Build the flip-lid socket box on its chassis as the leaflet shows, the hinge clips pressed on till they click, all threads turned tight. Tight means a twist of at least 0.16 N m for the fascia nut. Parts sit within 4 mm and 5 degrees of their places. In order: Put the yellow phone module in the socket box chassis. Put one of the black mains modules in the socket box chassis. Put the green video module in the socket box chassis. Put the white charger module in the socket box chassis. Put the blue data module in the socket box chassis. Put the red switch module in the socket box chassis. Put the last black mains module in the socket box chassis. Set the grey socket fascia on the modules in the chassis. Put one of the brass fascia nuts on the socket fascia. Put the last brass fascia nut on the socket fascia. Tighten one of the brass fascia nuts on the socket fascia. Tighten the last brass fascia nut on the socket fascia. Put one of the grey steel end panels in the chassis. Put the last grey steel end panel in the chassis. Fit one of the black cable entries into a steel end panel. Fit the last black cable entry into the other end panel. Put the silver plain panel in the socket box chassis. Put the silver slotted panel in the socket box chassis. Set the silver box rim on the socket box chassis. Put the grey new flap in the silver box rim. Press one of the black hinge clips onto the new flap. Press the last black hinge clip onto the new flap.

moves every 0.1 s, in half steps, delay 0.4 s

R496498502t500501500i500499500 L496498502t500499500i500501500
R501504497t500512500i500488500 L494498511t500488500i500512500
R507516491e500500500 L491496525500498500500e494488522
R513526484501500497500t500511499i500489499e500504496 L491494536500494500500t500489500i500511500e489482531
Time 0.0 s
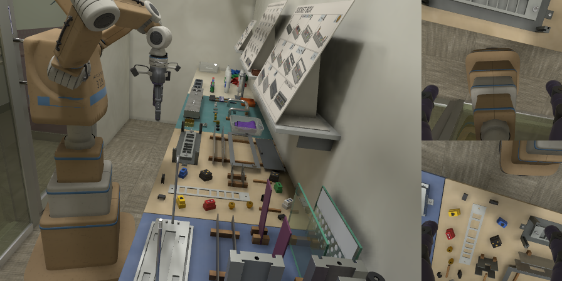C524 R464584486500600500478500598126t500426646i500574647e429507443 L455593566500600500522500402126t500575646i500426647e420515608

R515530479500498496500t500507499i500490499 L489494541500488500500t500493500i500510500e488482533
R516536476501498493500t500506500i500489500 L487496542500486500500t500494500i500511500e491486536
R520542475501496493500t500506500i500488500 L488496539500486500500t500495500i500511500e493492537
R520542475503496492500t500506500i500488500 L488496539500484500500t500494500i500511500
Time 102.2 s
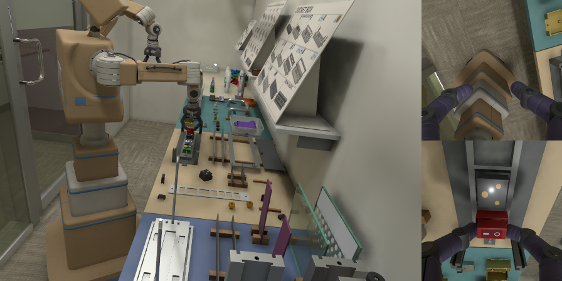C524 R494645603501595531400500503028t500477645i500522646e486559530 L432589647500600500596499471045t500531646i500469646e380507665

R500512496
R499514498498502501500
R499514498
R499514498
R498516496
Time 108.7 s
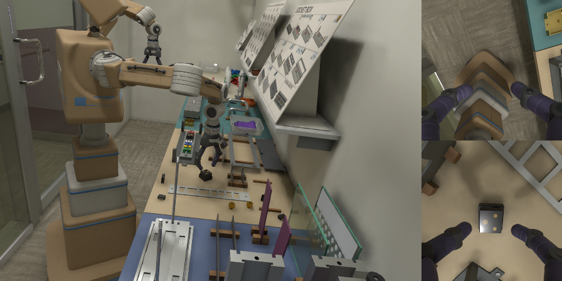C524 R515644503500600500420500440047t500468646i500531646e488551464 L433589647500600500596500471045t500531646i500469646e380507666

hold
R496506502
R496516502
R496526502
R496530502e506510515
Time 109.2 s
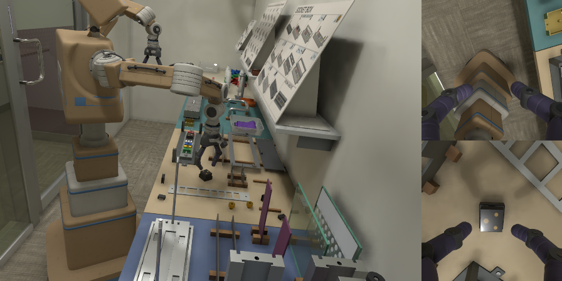C524 R515644504500600500420500440047t500468646i500531646e488551464 L433589647500600500596500471045t500531646i500469646e380507666

R496526502
R496520502
hold
R498500501
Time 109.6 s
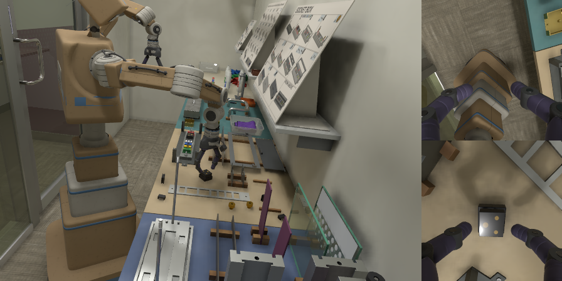C524 R515648504499600500420500440047t500468646i500531646e488553465 L433589647500600500596500471045t500531646i500469646e380507666

hold
Rt500506500i500494500
Rt500512500i500488500
Rt500512500
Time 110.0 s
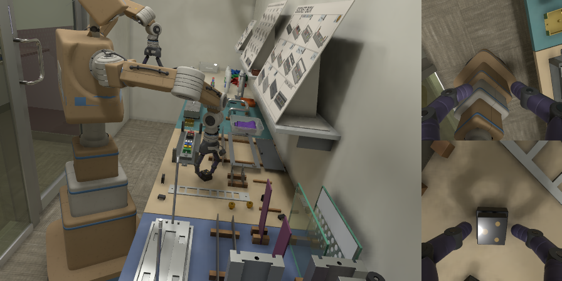C524 R515652504500600500420500440047t500468646i500531646e489554466 L433589647500600500596500471045t500531646i500469646e380507666

Rt500503499i500496499
Rt500507497i500489496
R497498499t500513495i500480493
Rt500516494i500477491
Ri500478492
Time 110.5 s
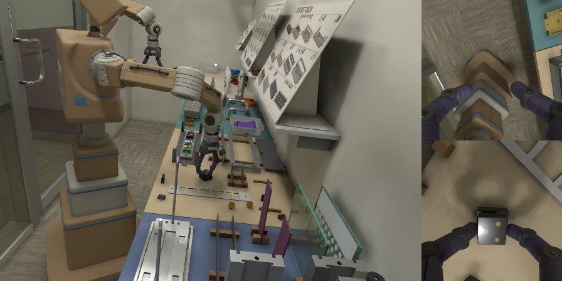C524 R515652504500600500420500440031t500477647i500524647e489554466 L433589647500600500596500471045t500531646i500469646e380507666

Rt500516495i500478492
hold
Ri500477492
R496494502
R496480502
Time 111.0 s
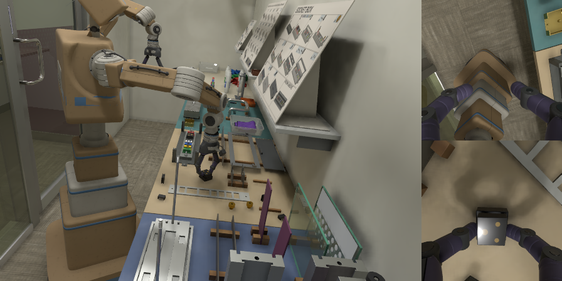C524 R515653504500600500420500440028t500477645i500522646e489554466 L433589647500600500596500471045t500531646i500469646e380507666

R498464501
R497450503
R495446509
R494446517
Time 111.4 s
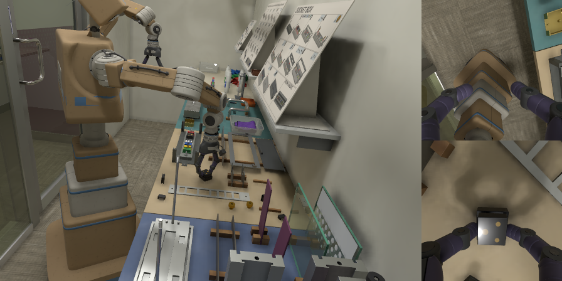C524 R515652504500600500420500440028t500478646i500522646e489554466 L433589647500600500596500471045t500531646i500469646e380507666

R491450525
R484448545
R477444565e512458551
R474450586500510500500e515454569
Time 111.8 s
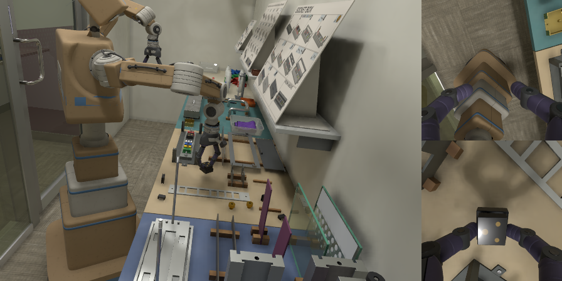C524 R515642505500600500420500440028t500478646i500522646e488551465 L433589647500600500596500471045t500531646i500469646e380507666

R471460594500522500500e515464580
R468472602500534500500e513470590
R467482604500544500500e510480595
R467492604500550500500e507494598
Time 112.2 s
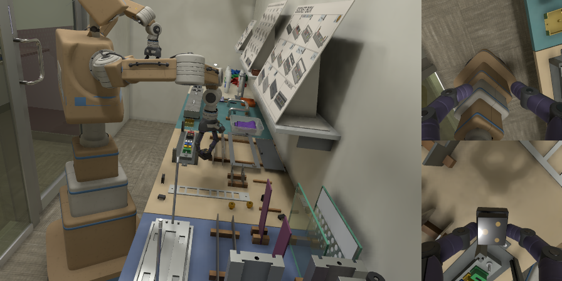C524 R512632516500600500420500440028t500478646i500522646e489544470 L433589647500600500596500471045t500531646i500469646e380507666

R467498606503552501500e504506595
R467506604503550501500
R467512604502546499500e491512601
R468522602502534499500e482510604
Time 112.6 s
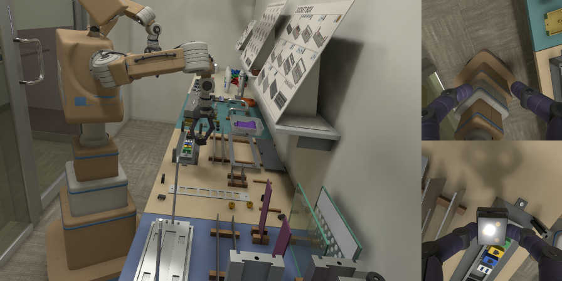C524 R506627538500600499407500464028t500478646i500522646e492537488 L433589647500600500596500471045t500531646i500469646e380507666

R468528597502520499500
R474534584502510499500
R477538572
R484536550
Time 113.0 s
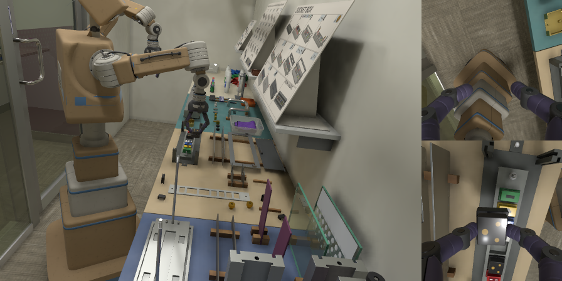C524 R499630560500600500400500497028t500478646i500522646e492539508 L432589647500600500596500471045t500531646i500469646e380507666

R489532532
R494532517
R496532510
R497518503
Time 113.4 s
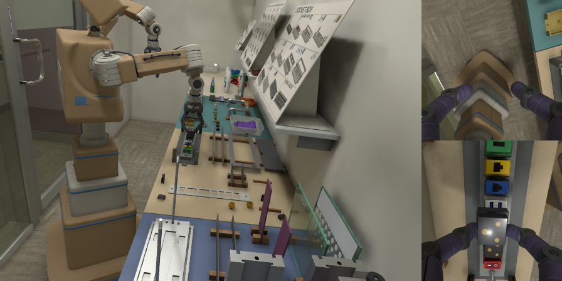C524 R494637577499600500400500504028t500478646i500522646e487544527 L432589647500600500596500471045t500531646i500469646e380507666

R497506499
hold
hold
R499496498
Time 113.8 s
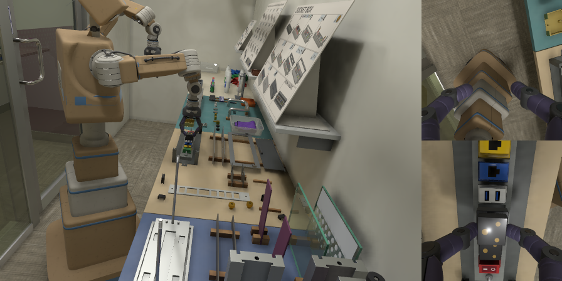C524 R493645581500600500400500504028t500478646i500522646e484550533 L432589647500600500596500471045t500531646i500469646e380507666

hold
R499500498
R499508498498500501500
R499514498
R499514498
R499512498
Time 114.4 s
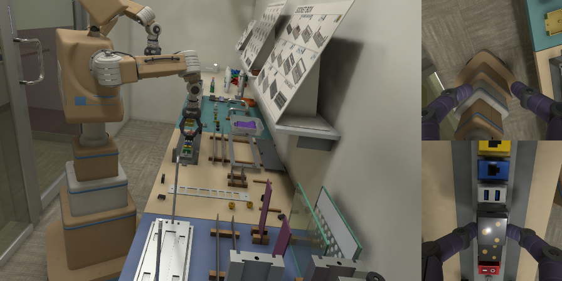C524 R493645582500600500400500504028t500478646i500522646e484551533 L432589647500600500596499471045t500531646i500469646e380507666

R498514496
R497514499
hold
hold
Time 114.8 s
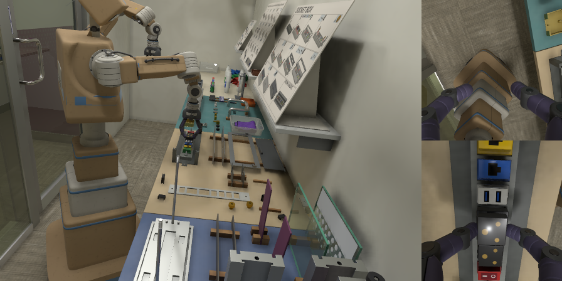C524 R493648582499600499400499504028t500478646i500522646e484553535 L432589647500600500596500471045t500531646i500469646e380507666

R498498505
R497488503
R497480503
R498476501
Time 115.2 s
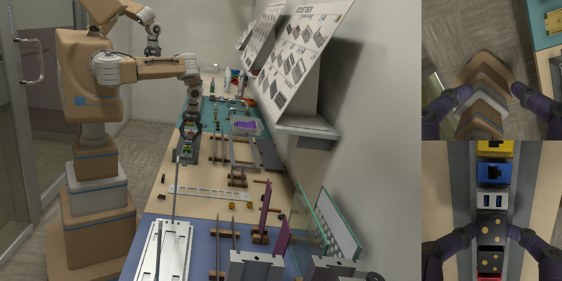C524 R493649581499600499400499504028t500478646i500522646e484554535 L432589647501600500596500471045t500531646i500469646e381507666

hold
hold
R498496496
R498496496
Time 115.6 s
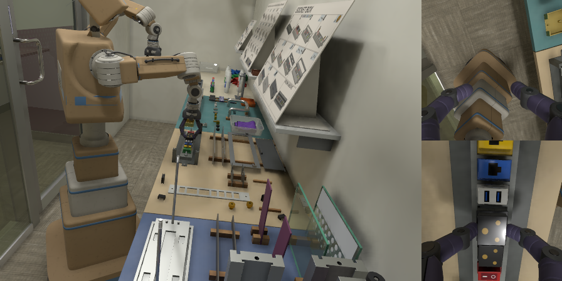C524 R493647582499600499400500504028t500478646i500522646e484553535 L433589647500600500596500471045t500531646i500469646e381507666

R498498496498500501500
R499502498490500502500
R498506501482500503500
R496508502
R497510499
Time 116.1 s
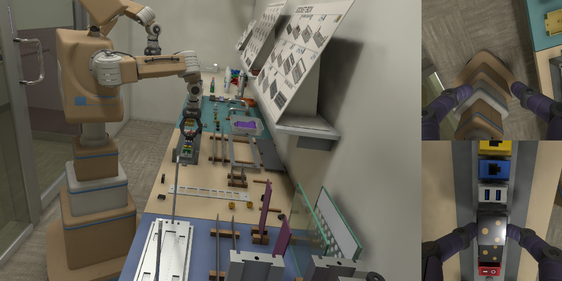C524 R493645582500600499400500504028t500478646i500522646e484551534 L432589647501600500596499471045t500531646i500469646e380507666

R500514496
R498518496
R497514497
hold
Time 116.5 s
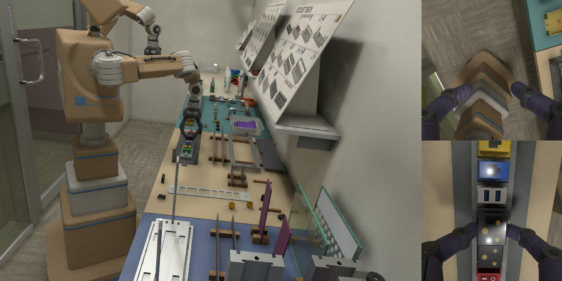C524 R493647582498600491400498504028t500478646i500522646e479554542 L432589647500600500596500471045t500531646i500469646e380507666

hold
hold
R497496499
R497486499
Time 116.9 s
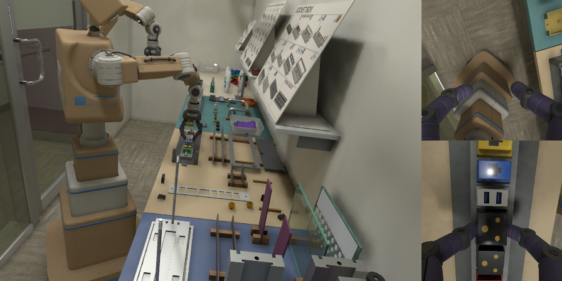C524 R493649582498600491400498504028t500477646i500522646e478555542 L432589647501600500596499471045t500531646i500469646e380507666

R497478499
R498476496
R498482494
hold
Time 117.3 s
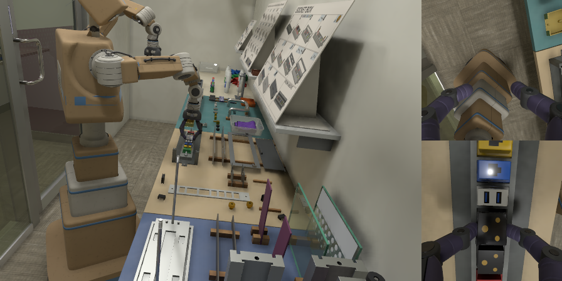C524 R493649582498600491400498504028t500477646i500522646e478555542 L432589647500600500596500471045t500531646i500469646e381507666

hold
R498498496498500501500
hold
hold
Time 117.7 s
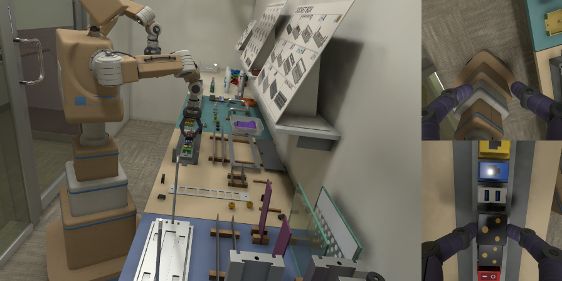C524 R493645582498600491400498504028t500478646i500522646e479553541 L432589647501600500596499471045t500531646i500469646e380507666

hold
hold
R498498496
R498498494
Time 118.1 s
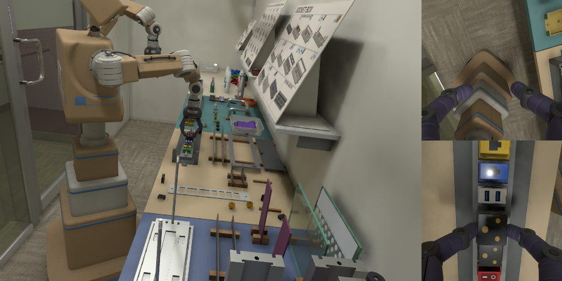C524 R493645582498599490400498504028t500478646i500522646e478553542 L432589647500600500596499471045t500531646i500469646e380507666

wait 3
R500498496489500500500
R499494498480500499500
R497492503485500500500
hold
hold
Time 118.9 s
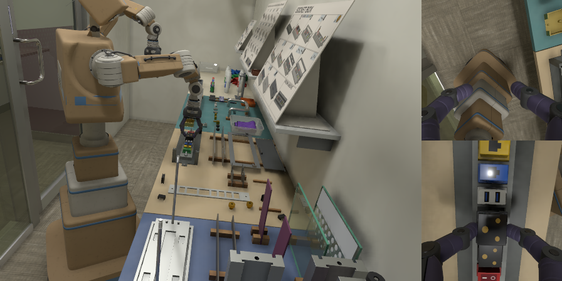C524 R493646582498599490400498504028t500478646i500522646e479553542 L432589647500600500596499471045t500531646i500469646e380507666

hold
hold
R496496495
R495496493
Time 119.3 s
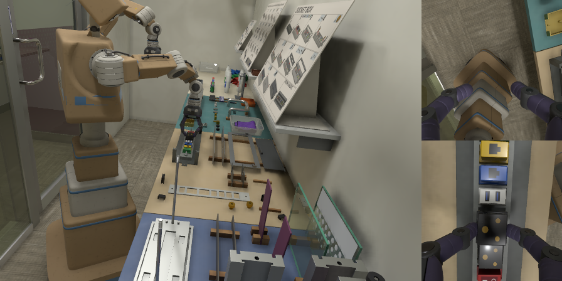C524 R494645582497598480400498504028t500478646i500522646e470556551 L432589647501600500596499471045t500531646i500469646e380507666

hold
hold
hold
hold
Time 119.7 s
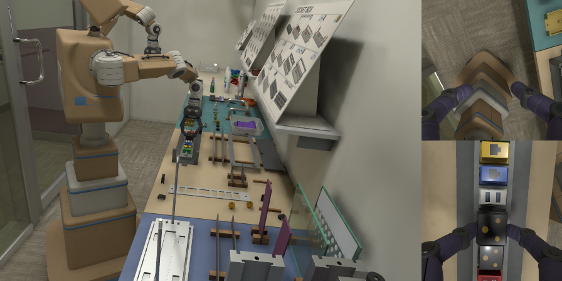C524 R494645582497598480400498504028t500478646i500522646e470556551 L432589647500600500596500471045t500531646i500469646e380507666

R498498494 B500500501
R499498492 B500500502
R499498487500502500500 B500500504
R500496485 B500500506
R500496483500504500500 B500500508
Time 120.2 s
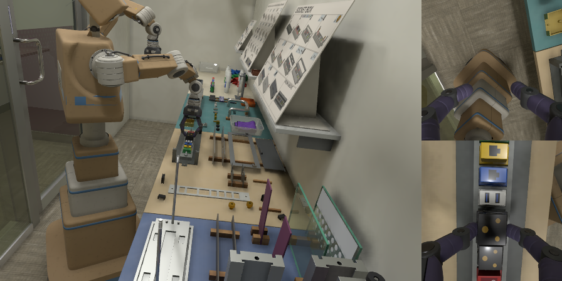C524 R494645582498598480400498504028t500478646i500522646e470556551 L432589647500600500596499471045t500531646i500469646e380507666

R501498480500504500500 B500500509
R502498478500504500500 B500500511
R503496475500506500500 B500500513
R502496473500506500500 B500500514
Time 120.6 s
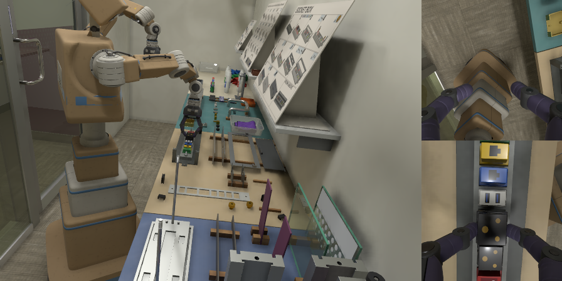C524 R494645582498598480400498504028t500478646i500522646e472555550 L431589648500600500596499473045t500531646i500469646e379507666

R504498472500506500500 B500500515
R505498470500506500500 B500501517
R506496467500508500500 B500501518
R506496467500508500500 B499500519
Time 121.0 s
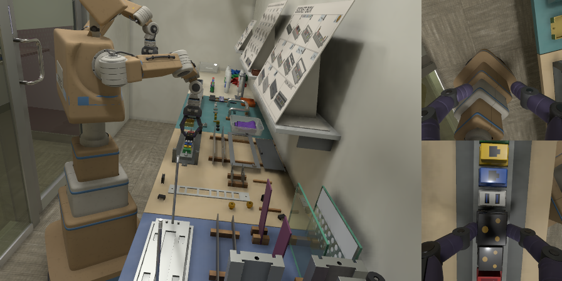C524 R493645581498598480400498504028t500478646i500522646e476554549 L428589649501600500597499476045t500531646i500469646e376507665

R507498465501508502500 B499500521
R506498461501508502500 B500500522
R507496463500510500500 B500500522
R508496462500510500500 B500500523
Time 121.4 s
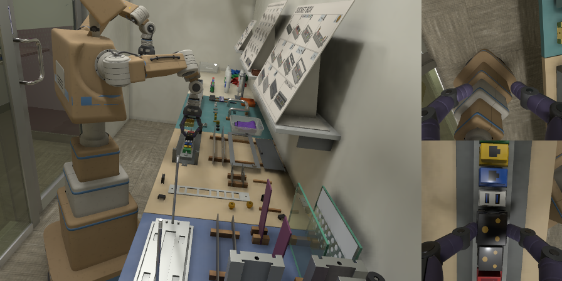C524 R493645581498598480400499504028t500478646i500522646e481553548 L423589652501600500598499481045t500531646i500469646e370507665

R508498460500510500500 B500500524
R507498458500510500500 B500500524
R507498458500510500500 B499500525
R509496458500510500500 B499500525
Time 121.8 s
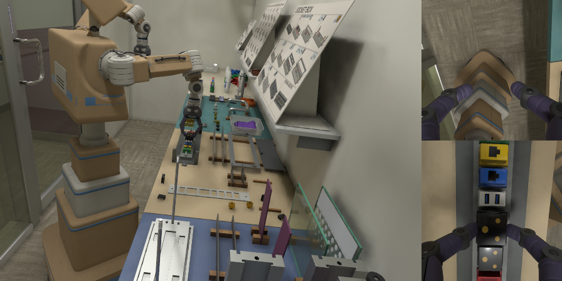C524 R493645581498598480400498504028t500478646i500522646e487552548 L417589654501600500599499487045t500531646i500469646e363507664

R509498458500510500500 B500500525
R509498458498510501500 B500500526
R508498460498510501500 B500500526
R508496460500510500500 B500501525
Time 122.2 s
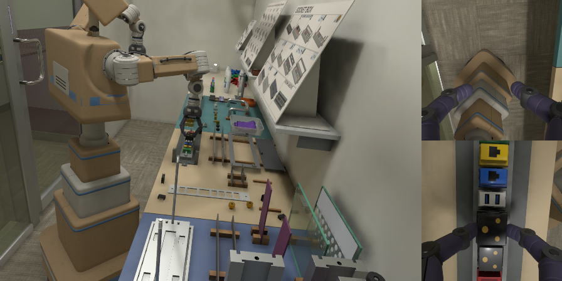C524 R493645581498598481400499504028t500478646i500522646e494552547 L409589656501600500600499494045t500531646i500469646e355507662

R508496460501510502500 B500501525
R508498460500510500500 B499500524
R508498462500510500500 B499500524
R508498462500510500500 B500500523
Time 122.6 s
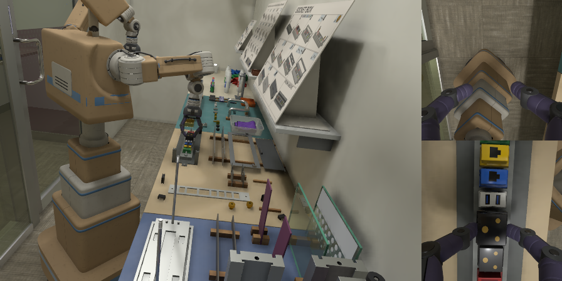C524 R494645581498598480400499504028t500478646i500522646e499552548 L401589658500600500600500502045t500531646i500469646e347507660

R507496465500508500500 B500500522
R506498467498508501500 B500500521
R506496467498508501500 B500500520
R504496468500508500500 B500500519
